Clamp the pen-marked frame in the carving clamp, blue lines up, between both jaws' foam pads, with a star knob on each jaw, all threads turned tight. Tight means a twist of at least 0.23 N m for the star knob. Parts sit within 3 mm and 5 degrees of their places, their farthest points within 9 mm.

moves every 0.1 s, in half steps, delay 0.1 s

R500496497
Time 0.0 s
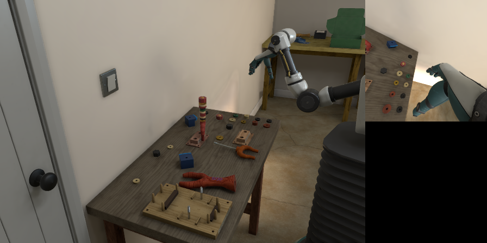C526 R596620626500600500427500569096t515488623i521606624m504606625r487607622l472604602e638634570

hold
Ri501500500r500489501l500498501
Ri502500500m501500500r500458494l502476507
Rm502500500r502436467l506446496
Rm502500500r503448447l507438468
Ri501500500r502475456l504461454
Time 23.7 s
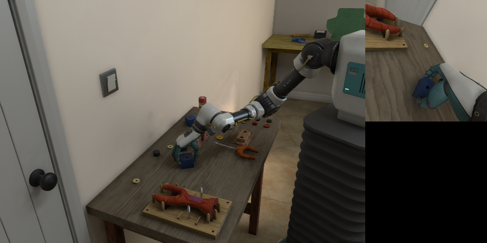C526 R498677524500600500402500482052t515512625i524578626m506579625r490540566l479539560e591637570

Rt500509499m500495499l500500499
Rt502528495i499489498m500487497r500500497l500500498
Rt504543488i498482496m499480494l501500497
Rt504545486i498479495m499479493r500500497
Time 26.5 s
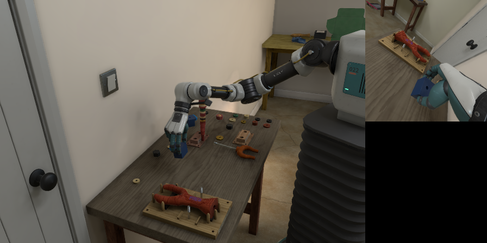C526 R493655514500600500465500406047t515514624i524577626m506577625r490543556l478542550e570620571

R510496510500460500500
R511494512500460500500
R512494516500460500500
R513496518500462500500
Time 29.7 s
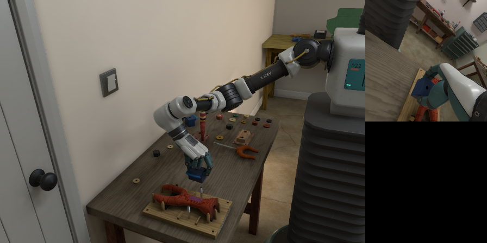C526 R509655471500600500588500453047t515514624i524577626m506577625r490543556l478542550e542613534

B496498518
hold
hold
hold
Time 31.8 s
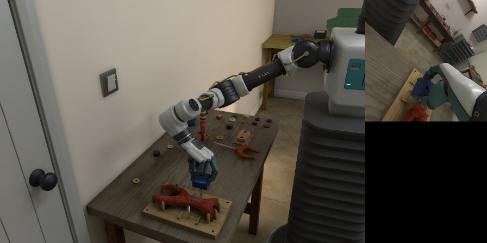C526 R511656466496599487590498457047t516514624i524577626m507577625r490543556l478542550e540610541

R503504500498500501500
R503508500
R503508500
R503506500
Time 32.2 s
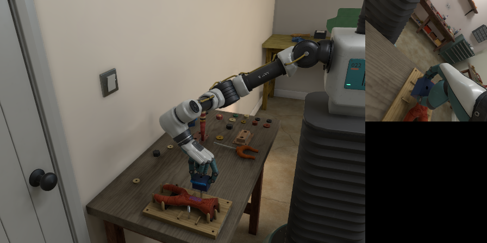C526 R511658466496599487590498457047t516514624i524577626m507577625r490543556l478542550e541611541

R503506500
R503506500
R503506500
R503506500
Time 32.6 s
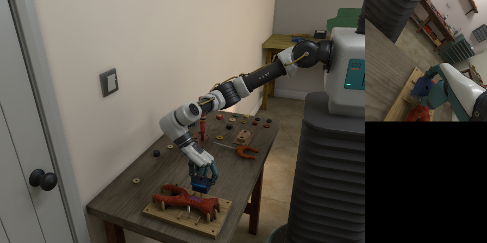C526 R511661466496599487590498457047t516514624i524577626m507577625r490543556l478542550e541612540

R503506500
R503506500
R503506500
R503508500
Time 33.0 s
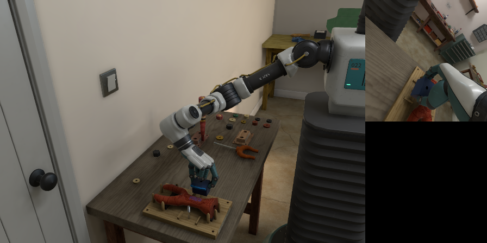C526 R511663466496599487590498457047t516514624i524577626m507577625r490543556l478542550e542614539

R504508502
R504506502
R503506500
R503506500
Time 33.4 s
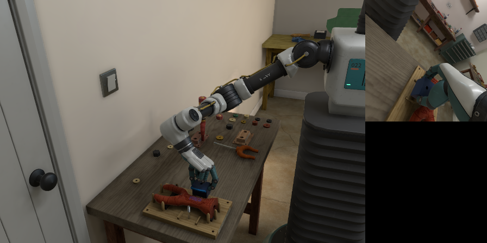C526 R511665466496599487590498457047t516514625i524577626m507577625r490543556l478542550e543615539

R503506500
R503506500
R503506500
R503506500
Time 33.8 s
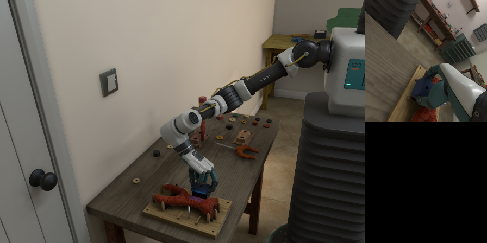C526 R511668466496599487590498457047t516514625i524576626m507576625r490543556l478542550e543616538

R503506500
R503506500
R503506500
R502506503
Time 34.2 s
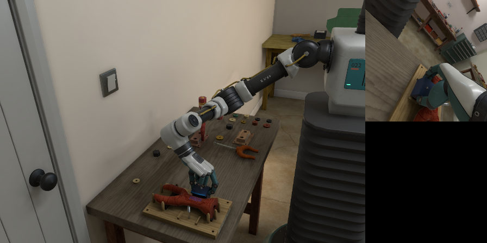C526 R511670466496599487590498457047t516514625i524576626m507576625r490543556l478542550e544617537

R502506503
R503506500
R503502500
hold
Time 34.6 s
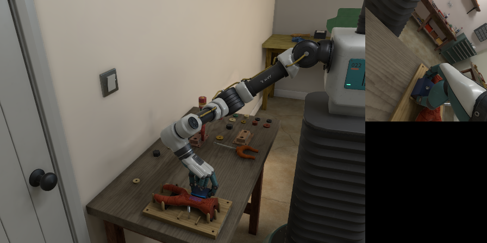C526 R511671466495599486590498457047t516514624i524576626m507576625r490543556l478542550e544618537

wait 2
R503502500t502524495i499488498m499488497
R503504500t501500500i500499500m500499500
Rt500498500i500502500m500502500
R501498502t500497500i500504500m501504500
R501476502t500492499i500511500m500511500r500499502l500499501
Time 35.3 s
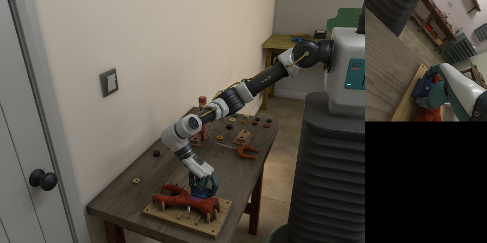C526 R511672466495599486590498457052t516511624i524578626m507578625r490543556l478542550e545618537

R503452500t499492500i500511500m500511500r501497503l501498505
R504440502t499496500i500506500m499506500r500498506l500499504
R504444502t499501500r500499504l501498504
R503462500i500498500m499498500l501499504
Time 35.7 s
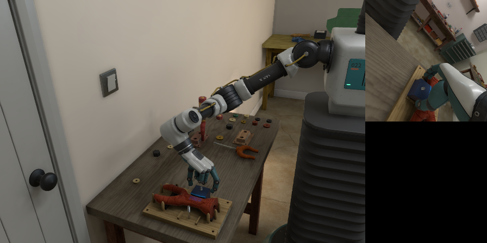C526 R511663466495599487590498457069t515504624i524588626m507588625r490540560l478540555e542613540

Rt500502500r500500502l501499504
Rm500499500r500500502l500501503
Rr500500502l500500502
Rr500500502
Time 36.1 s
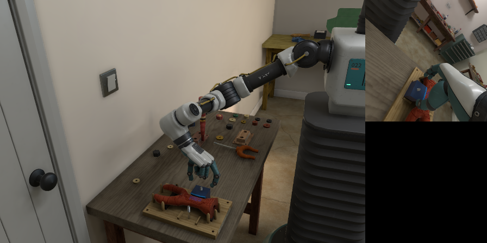C526 R511660466496599487590498457065t515506624i524587626m506586625r490540563l478539559e541612540

Ri500501500m500499500
Rt500496501i498506501m499489498
Rt500489501i495513500m498467479r500500501
Rt500484499i494516498m499460461
Rt500486498i493512497m501471458r500500501
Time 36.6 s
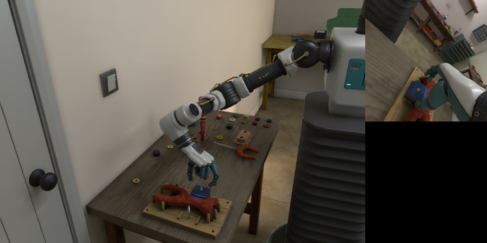C526 R511660466496599487590498457066t515499625i521596626m504563614r490540565l478539559e541612540

Rr500500501
Rm501497489
Rm501499494
Rm500500495
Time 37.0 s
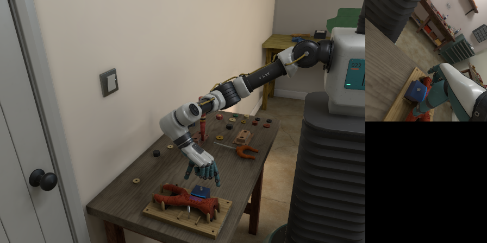C526 R511660466496599487590498457071t515488623i515605624m506543579r490540566l478539559e541612540

hold
hold
hold
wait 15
R503480500t500509501i500489502
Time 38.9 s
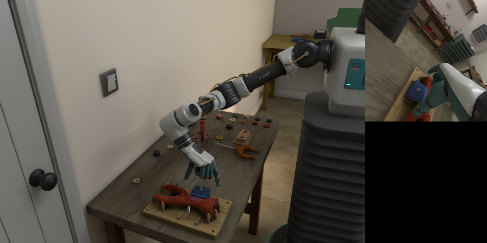C526 R511660466496599487590498457071t515488623i515605624m506543574r490540566l478539559e541612540

R503460500t500511501
R503440500500500503500t500514501i500490501
R502426499t500505500i500494500
R500408497498502501500i500499500
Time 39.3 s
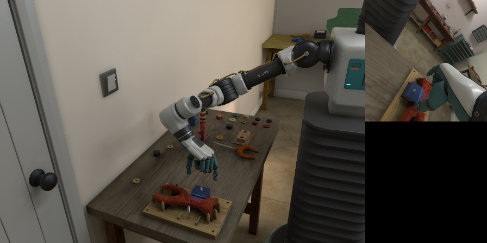C526 R511650466494599486590499457052t515501624i515593625m506543574r490540566l478539559e538606542

R497398495496502501500t500508501i500491501m500500499r500500499l500501499
R493394490494500502500t500502500i500499500m501500500r500500501l501500500
R490398485494500502500t500507500i500493500m500500499r500500499l501500500
R487416478492502503500t500512500i500489500m500500497r500500497l501500498
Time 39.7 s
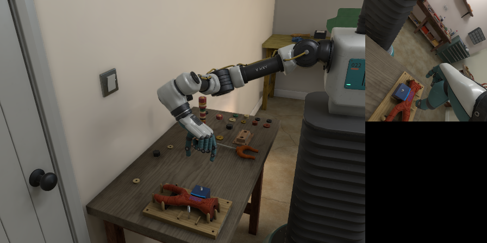C526 R509629464493598483590499457046t515505625i515588626m506543574r490540566l479539559e535598541

R481436474489502505500t500498500i500502500m500500501r500500501l500500501
R483462476490502507500m500500501r500500501l500500501
R486480480492502506500
R494492487
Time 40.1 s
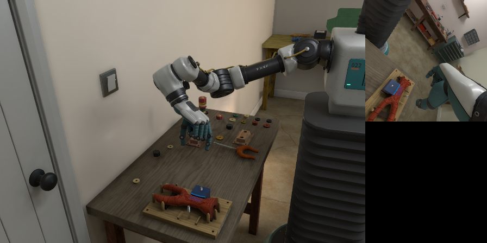C526 R505620459489597477589499455047t515504625i515589626m506543574r490540566l479539560e535598535

hold
hold
hold
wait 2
R504496502
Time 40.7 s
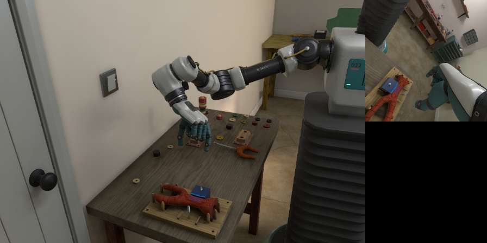C526 R505620458489596476589499455049t515503625i515590626m506543574r490540566l479539560e535599534

hold
hold
hold
B498500496
B492500484
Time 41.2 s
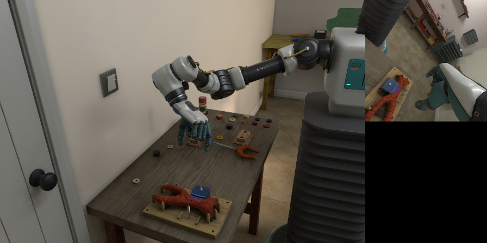C526 R505620458489596476589499455049t515503625i515590626m506543574r490540566l479539560e535598535

B483499466
B475499451
B469499441
B466499435
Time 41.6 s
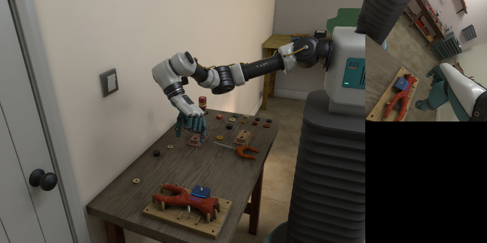C526 R501620483486597478584499445049t515503625i515590626m506543574r490540566l479539560e541598562

B466499434
B469499440
B475499451
B483500465
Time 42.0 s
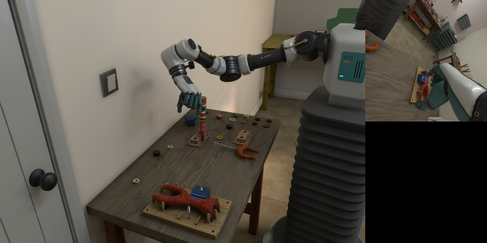C526 R503619527482596480572499431049t515503625i515590626m506543574r490540566l479539560e555598593

B492500482
B495499489
B491496481
B483492464
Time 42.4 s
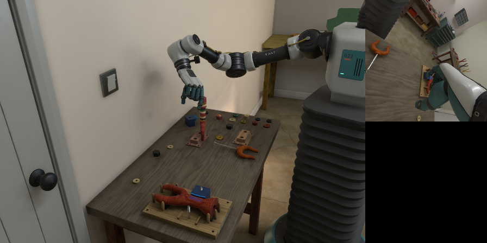C526 R504620539481596482568499426049t515503625i515590626m506543574r490540566l479539560e560599602

B475490449
B470488438
B468487434
B468488435
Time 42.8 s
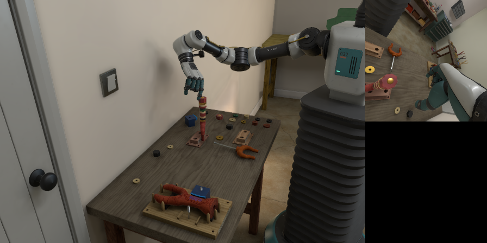C526 R510620578478596485555499416049t515503625i515590626m506543574r490540566l479539560e578598634

B472490443
B479492455
B486494470
B494497487
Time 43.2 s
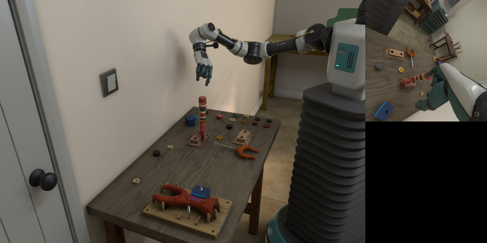C526 R523619613476596488541499409049t515503625i515590626m506543574r490540566l479539560e595598654

hold
hold
hold
hold
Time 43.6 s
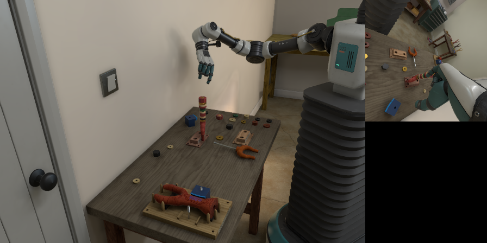C526 R523620615476596489540499408049t515503625i515590626m506543574r490540566l479539560e595598655

hold
hold
hold
hold
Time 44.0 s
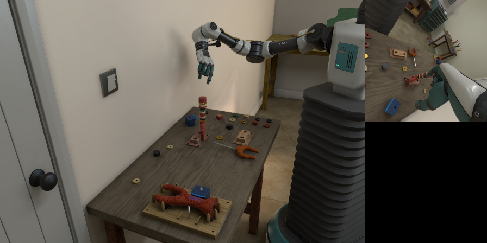C526 R523620616476596489540499408049t515503625i515590626m506543574r490540566l479539560e595598655

R492496503498500504500
R481498508497502510500
R468500513494502516500
R458506517492504520500
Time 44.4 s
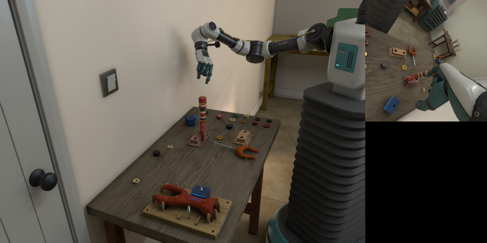C526 R520620617472595487539499408049t515503625i515590626m506543574r490540566l479539560e595598655

R451532520490504524500
R451560520491504526500
R460584516492502520500
R472594513496502515500
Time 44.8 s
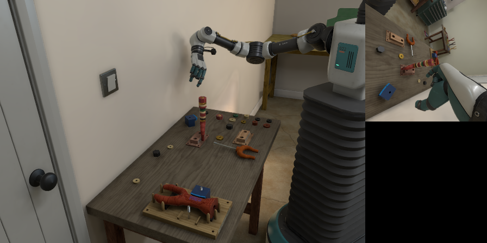C526 R509629621456588483537500407049t515503625i515590626m506543574r490540566l479539560e596602654

R483600507497502510500
R492596503499502506500
R497586500
R500570500500500503500
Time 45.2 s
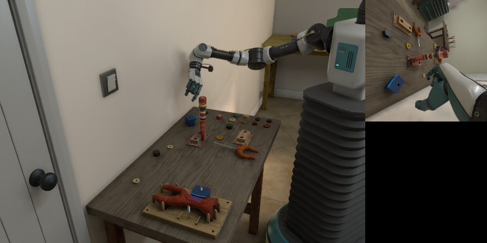C526 R505650623451585481536500407049t515503625i515590626m506543574r490540566l479539560e596609649

R503548500
R504532499501500502500
R504514499
hold
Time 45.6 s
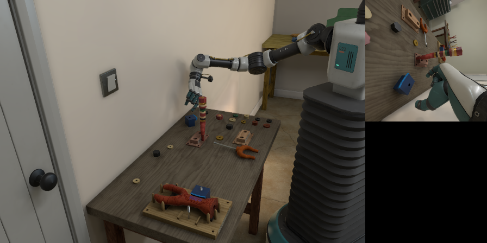C526 R505660623451585481536500407049t515503625i515590626m506543574r490540566l479539560e596612646

hold
hold
hold
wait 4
R505516497t500504500i500496500
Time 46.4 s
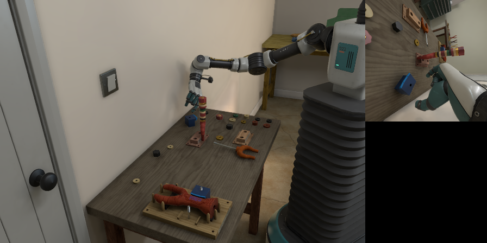C526 R505660623451585481536500407049t515503625i515590626m506543574r490540566l479539560e596612646

R505538494
R505554494
R505554497t500503500i500496500
R503544498t500503500i500496500
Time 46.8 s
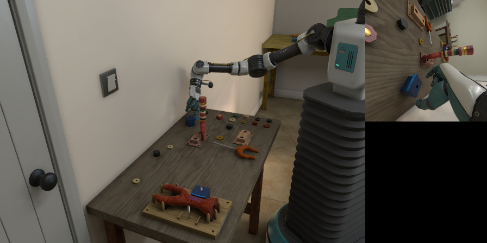C526 R505671622451585481536500407043t515507625i515586626m506543574r490540566l479539560e595615642

R504528499t500503500i500496500
R504512499t500503500i500496500
Rt500503500i500496500
Rt500503500i500495500
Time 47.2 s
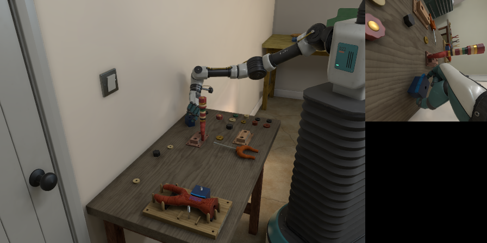C526 R505675622451585481536500407036t515510625i515580626m506543574r490540566l479539560e594615639

Rt500503500i500495500
R504496499t500504500i500495500
Rt500507499i500493499
Rt501524496i502477495m500500498r500500498l500500498
Rt503539489i505462487m500500497r500500497l501500497
Rt504543487i506459484m500500497
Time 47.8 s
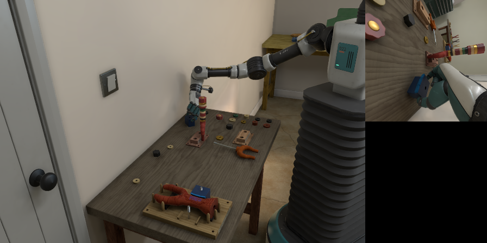C526 R505675622451585481536500407032t515513624i515577625m506543573r490540565l479539559e594616639

Rt504545485i507456482m500500497r500500497l501501497
Rm500500497r500500497
Rm500500497l500500498
Rm500500497r500500497l500500498
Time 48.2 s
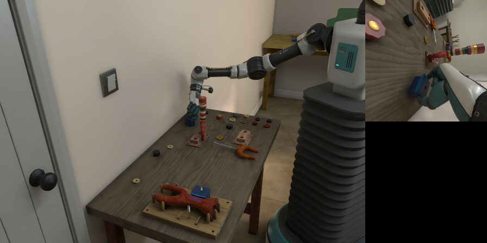C526 R505675622451585481536500407030t515515624i514577625m506543569r490540561l479540555e594616639

R503486498
R503470498m500500497r500501497l500501498
R504448499
R504428499t503543485m500500497r500501498l500501498
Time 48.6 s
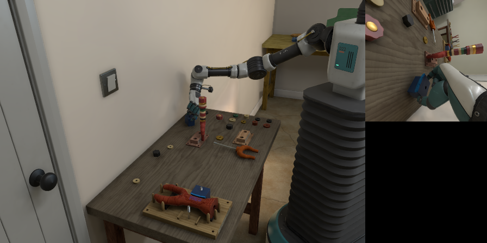C526 R505672622451585481536500407030t516515624i514577625m506544566r490541558l479540553e595615642

R507410495
R507394485
R509390474m500501499r499501499l500501499
R509388464
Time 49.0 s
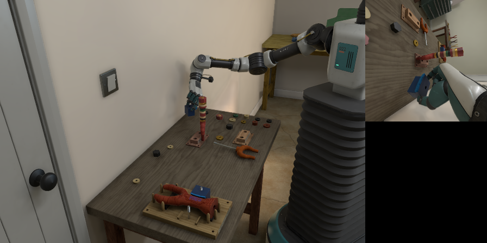C526 R505654620451585481536501407030t515515624i514577625m506544563r490541557l478541551e597610650

R511394453498502501500
R511398443m500501500r500502499
R512406437499502498500
R508408433499502498500
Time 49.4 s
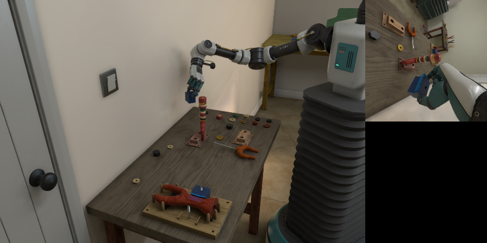C526 R507633610450585482535500406031t515515624i514577625m506545563r490543556l478542551e596606651

R501424450500504500500
R490442483500504500500
R486464515500504500500
R488482528
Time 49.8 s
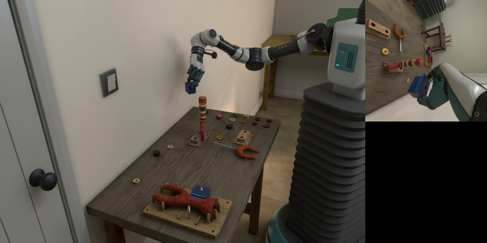C526 R506619603450585483533500405031t515515624i514577625m506545563r490543556l478542551e591605646

R494492526t502543486
hold
R503496500
hold
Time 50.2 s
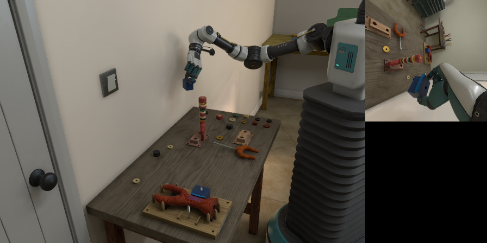C526 R504618608450585483532500405031t515515624i514577625m506545563r490543556l478542551e591603646

hold
hold
B503501506
B508504517
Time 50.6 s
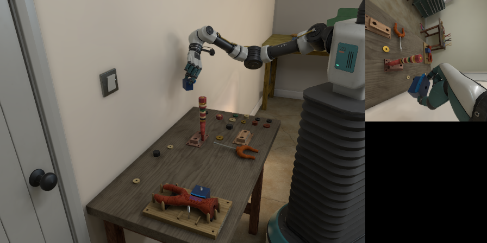C526 R504618607450585483532500405031t514515624i514577625m506545563r490543556l478542551e590603646

B514507530
B520510542
B525512552
B529514560
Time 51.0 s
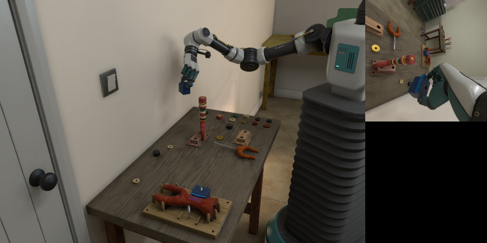C526 R497618583452585478542500409031t514515624i514577625m506545563r490543556l478542551e576604627

B532516568
B534518573
B536519577
B536519577
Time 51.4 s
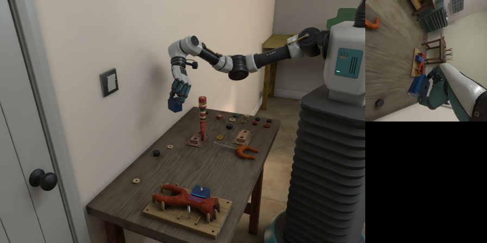C526 R488618531458585469559500420031t514515624i514577625m506545563r490543556l478542551e557603589

B535519577
B533518573
B532517568
R505494507498502501500 B529515560
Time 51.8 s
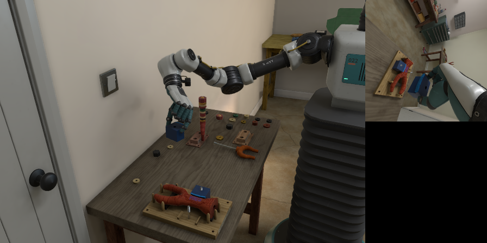C526 R492618474466585460576500435031t514515624i514577625m506545563r490543556l478542551e546603548

B524512551
B519509542
R503494505 B514506530
B508504518
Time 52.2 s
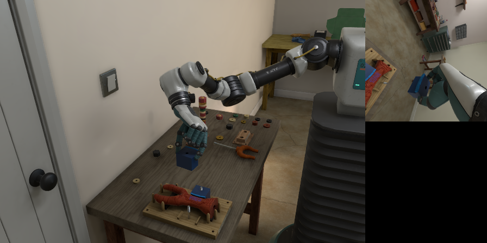C526 R502618438472585455584500446031t514515624i514577625m506545563r490543556l478542551e544603523

hold
hold
hold
hold
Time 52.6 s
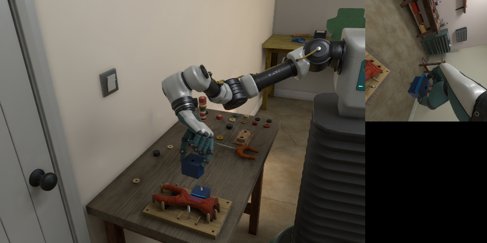C526 R504618434472585455585500448031t514515624i514577625m506545563r490543556l478542551e544603521

hold
Rt502543486
hold
hold
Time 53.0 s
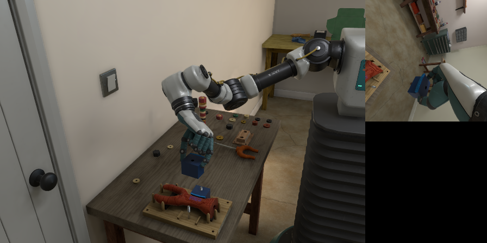C526 R504618434473585455585500448031t514515624i514577625m506545563r490543556l478542551e544603520

hold
R498500514500496500500
R493510525500492500500
R489528533500492500500
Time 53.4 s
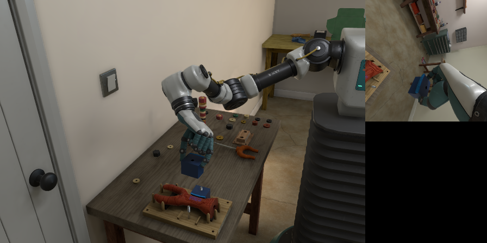C526 R503619435473585454586500450031t512515624i514577625m506545563r490543556l478542551e544603522

R489546530500492500500
R491566526500492500500
R494582519500494500500
R498590514501496502500t505543486
